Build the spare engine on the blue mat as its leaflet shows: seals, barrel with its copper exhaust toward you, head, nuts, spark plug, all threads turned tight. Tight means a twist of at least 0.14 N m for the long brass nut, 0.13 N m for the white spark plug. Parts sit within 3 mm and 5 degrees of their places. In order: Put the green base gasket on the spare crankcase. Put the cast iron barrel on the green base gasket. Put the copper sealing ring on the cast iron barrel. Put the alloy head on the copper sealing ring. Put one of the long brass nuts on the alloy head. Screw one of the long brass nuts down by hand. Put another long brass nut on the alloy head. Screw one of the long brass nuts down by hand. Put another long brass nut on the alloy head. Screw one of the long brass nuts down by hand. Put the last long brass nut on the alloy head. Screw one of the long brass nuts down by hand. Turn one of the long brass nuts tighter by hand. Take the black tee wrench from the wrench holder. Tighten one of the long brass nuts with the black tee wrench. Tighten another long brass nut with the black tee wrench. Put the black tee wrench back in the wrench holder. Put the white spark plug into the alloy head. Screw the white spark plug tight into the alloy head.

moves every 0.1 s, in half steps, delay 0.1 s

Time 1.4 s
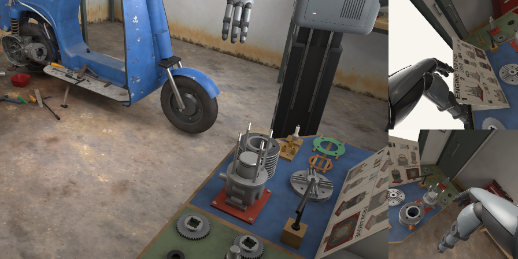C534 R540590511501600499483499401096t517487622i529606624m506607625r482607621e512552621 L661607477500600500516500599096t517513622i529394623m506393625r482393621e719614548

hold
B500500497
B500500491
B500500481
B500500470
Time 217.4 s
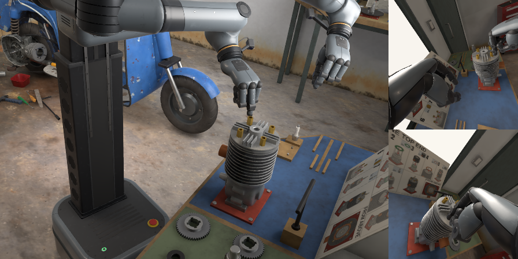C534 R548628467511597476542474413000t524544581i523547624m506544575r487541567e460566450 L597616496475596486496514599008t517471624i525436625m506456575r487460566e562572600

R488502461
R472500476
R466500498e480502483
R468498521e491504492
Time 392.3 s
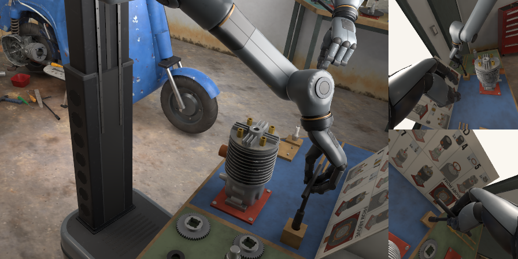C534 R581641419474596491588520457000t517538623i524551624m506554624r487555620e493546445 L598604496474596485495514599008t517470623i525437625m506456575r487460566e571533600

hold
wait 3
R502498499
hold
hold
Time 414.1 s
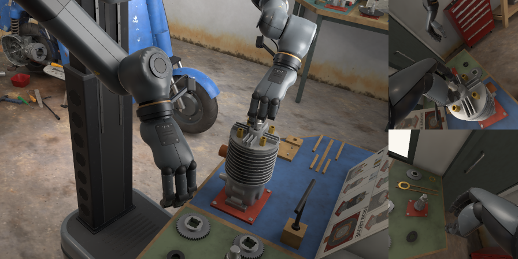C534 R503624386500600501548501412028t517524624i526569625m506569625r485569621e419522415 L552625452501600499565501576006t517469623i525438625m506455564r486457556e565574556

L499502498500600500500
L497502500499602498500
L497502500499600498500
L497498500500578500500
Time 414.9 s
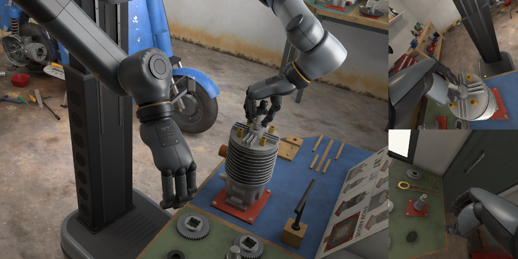C534 R503624385500600501548501412028t517524624i526569625m506569625r485569621e419522415 L551625452499600497599500485006t517469623i525437625m506455564r486457556e560565531

hold
hold
L498500501
hold
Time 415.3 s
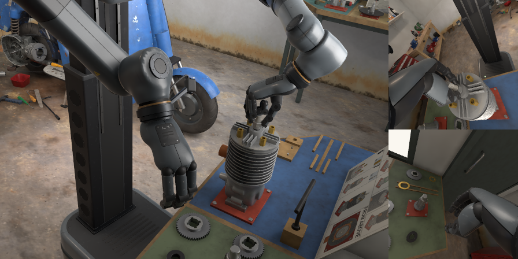C534 R503624385500600501548501412028t517524624i526569625m506569625r485569621e419522415 L551625452499600497599500485006t517469623i525437625m506455564r486457556e560565531

L500498500
hold
Lt501493498i500507498
Lt500499500i500501500
Lt500501500i500499500
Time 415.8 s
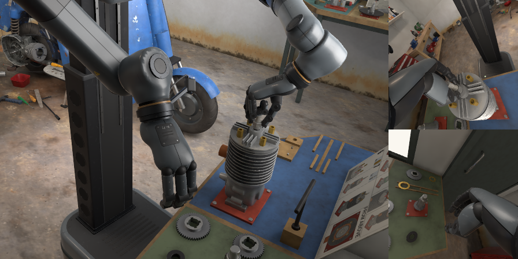C534 R503624386500600501548501412028t517524624i526569625m506569625r485569621e419522415 L551625452499600497599500485008t517470624i525436625m506455564r486457556e560565531

Lt500501500i500499500
Lt500502500i500498500
Lt500502500i500498500
Lt500505500i500496500m500501503r500501503
Lm500500506r500502506
Lm500500506r500503506
Lm500500506r500502506
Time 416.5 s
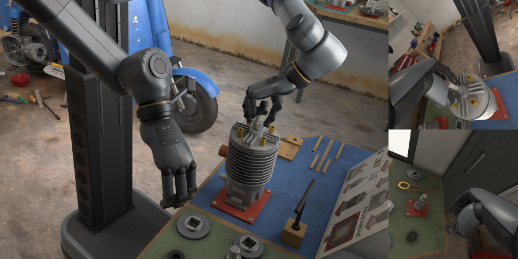C534 R503624385500600501548501412028t517524624i526569625m506569625r485569621e419522415 L551625452500600497599500485015t517475624i525432625m506456568r487459560e560565531

L498498501m500500505r500501505
L498494501m500501504
L501490502503486500500t500499500i500502500
L502488499504452499500m500500501
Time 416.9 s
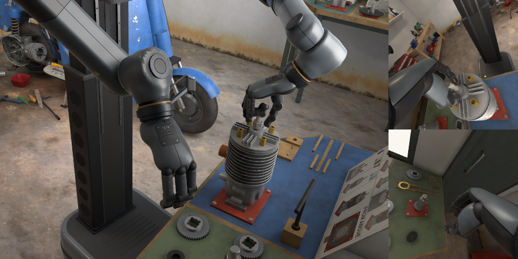C534 R503624385500600501548501412028t517524624i526569625m506569625r485569621e419522415 L551624452500600497599500487015t517476624i525431625m506456574r487460566e561565532

L502490499506420498500
L504494502504398499500
L502494503500388500500
L502496503497386500500
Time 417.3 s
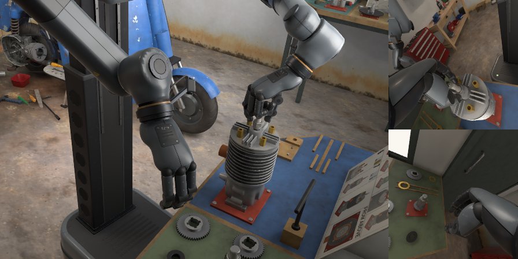C534 R503624385500600501548501412028t517524624i526569625m506569625r485569621e419522415 L552622452501600502588498548014t517475624i525433625m506456575r487460566e565571550

L501496502497386500500
L500494503497390500500
L498496501497390500500
L498498501499388498500
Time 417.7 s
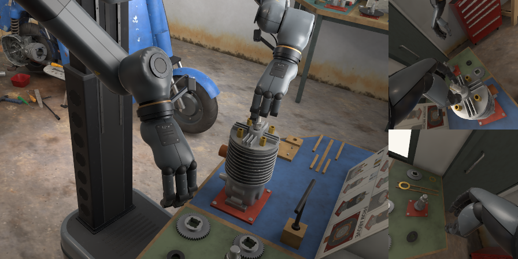C534 R503624386500600501548501413028t517524624i526569625m506569625r485569621e419522415 L553621453500600501522499598014t517475624i525433625m506456575r487460566e562580565

L498498501499384498500
L498498501498382497500
L497498502499382496500t500497500i500504500
L497498502500382497500t500498499i500503499
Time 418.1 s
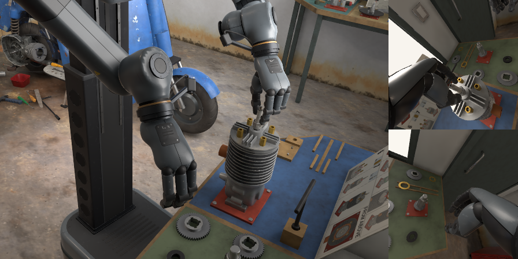C534 R503624386500600501548501412028t517524624i526569625m506569625r485569621e419522415 L553621453499600500439499580013t517475624i525433625m506456575r487460566e548593559

L497498502500388497500t500494499i499507498m500500499r500500499
L497500502500430497500t500496500i500505500m500500501r500500501
L497500500502474496500i500502501m500500501
L501500502502492499500t500498501i500502501r500500501
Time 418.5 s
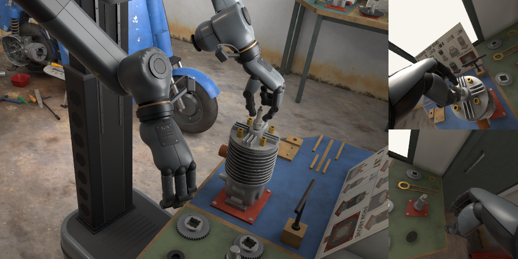C534 R503624385500600501548501412028t517524624i526569625m506569625r485569621e419522415 L552621453500600499404500527005t517469623i525440625m506456575r487460567e538596547

Lt500496500i500505500
Lt499500500i500506500
L499500498502512499500t500501500i500506500
L500500497502554499500t500497499i500502499e541490542
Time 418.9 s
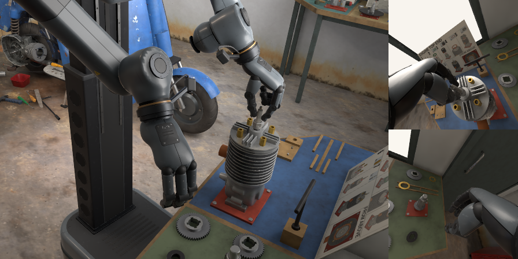C534 R503624386500600501548501412028t517524624i526569625m506569625r485569621e419522415 L552621454500600500403500526003t517469624i524444626m506456575r487460567e538596547

L502500499500596500500t501492498i500506497m500500499r500500499
L503500500500616503500t501488497i499509496m500500497r500500497
L504500502500618503500t501487497i499510496
L503500500498618501500t500487496i499511495m500500497r500500497e574440549
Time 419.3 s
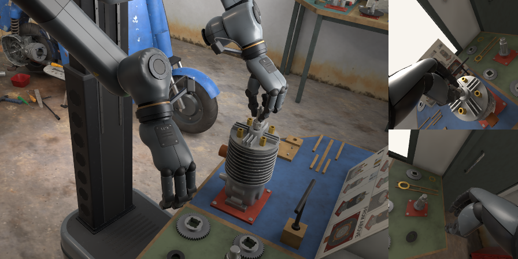C534 R503624386500600501548501412028t517524624i526569625m506569625r485569621e419522415 L552621453500600501444499583000t517467623i524445625m506456573r487460565e552590562

L503502498498618501500i499513494m500500497r500500497
L505502496500616503500i499513495m500500497r500500497
L506500498500610503500t502488496i499512495m500500497r500500497e545436474
L503500498500610503500m500500497r500500497
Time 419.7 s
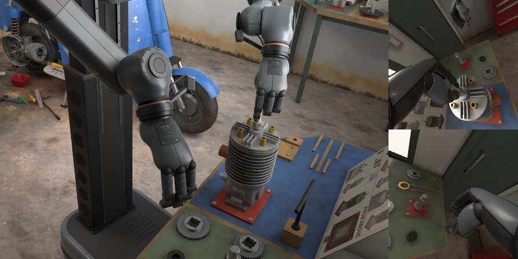C534 R503624386500600501548500412028t517524624i526569625m506569625r485569621e419522415 L552621452501600501527499596000t516466623i524446624m506456570r487460562e565575562

L503500498500612503500
L502500496500614503500m500500497r500499497
L502500496501616502500t501490497i499510496r500499498
L499500496501618502500t501495499i500505498m500500499r500499500
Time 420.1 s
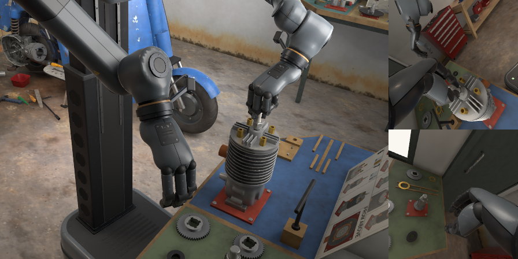C534 R503624386500600501548500412028t517524624i526569625m506569625r485569621e419522415 L551621452501600500590499544000t517466623i524445625m506456566r487459558e566567544

L499500496501618502500t500501500i500501500m500500502r500501502
L498498497501584502500i500499500
L499498498500530500500t499502500i500499500
L502500499500472500500t499502500i500499499
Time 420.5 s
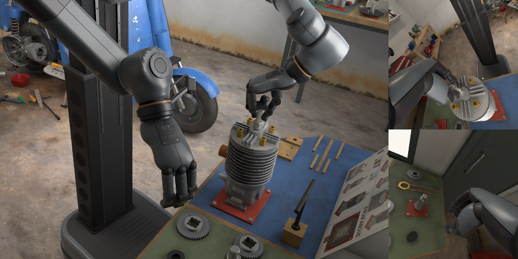C534 R503624385500600501548501412028t517524624i526569625m506569625r485569621e419522415 L551621452500600500597500476002t517467623i524443625m506456567r487460559e560561528

L504500502500420500500t500504500i500498499
L505500504499392498500t500505500i501492499m500500503r500500503
L505500504499382498500i501492500m500500505r500500505e533532613
L503500500500384500500i500495500m500500505r500500505
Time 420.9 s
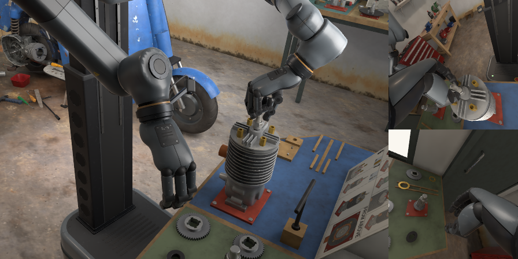C534 R503624386500600501548501412028t517524624i526569625m506569625r485569621e419522415 L552621452501600501593498536009t516472623i525437624m506456569r487460561e566568547

L500500500498390501500i500499501m500500504r500500504
L498500501497392500500
L500500503497392500500
L500498503497390500500m500500501e462562536
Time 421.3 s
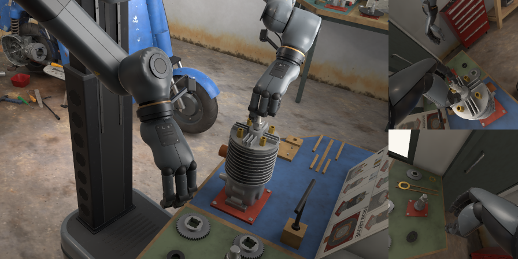C534 R503624385500600501548501412028t517524624i526569625m506569625r485569621e419522415 L553621452501600501536498593011t516473623i525434625m506456574r487460566e566574563

L498500504497386500500
L500498503499384498500
L498498501499380498500
L498500501500380497500t501497501i500503500
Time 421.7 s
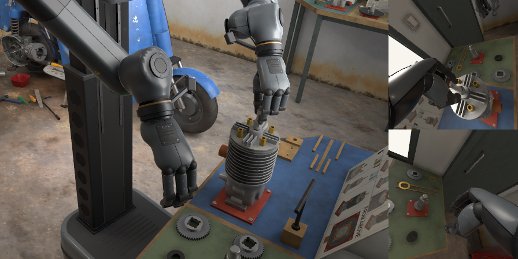C534 R503624386500600501548501412028t517524624i526569625m506569625r485569621e419522415 L553621453499600501453499588011t516473623i525435625m506456575r487460566e553589561

L497500502500380497500t501497500i500504499
L496498501500400497500t501500500i500502500e440520423
L497500502502444496500t500496500i500505500
L500500503502480496500
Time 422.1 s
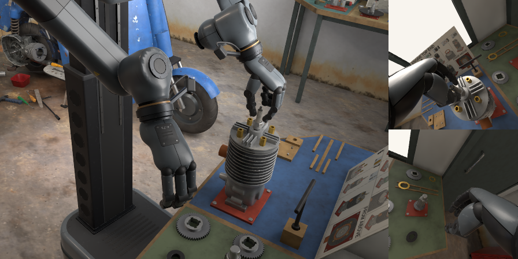C534 R503624385500600501548501412028t517524624i526569625m506569625r485569621e419522415 L552621453499600499404500529008t517471623i525437625m506456575r487460566e541595548

L501500502502494499500t500496500i500506500
Li500506500
L500500500500498500500t500500499i500506500
Lt500498499i500503499
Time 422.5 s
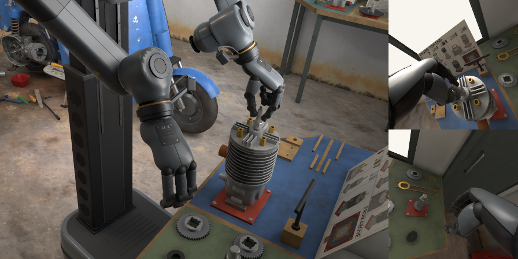C534 R503624386500600501548501412028t517524624i526569625m506569625r485569621e419522415 L552621454500600500403500524002t517468624i524444626m506456575r487460566e540595547

Lt500493498i499506497m500500499
L498500501t501487497i499510495m500500497r500500497
Lt502485496i499512495
Lm500500497r500500497
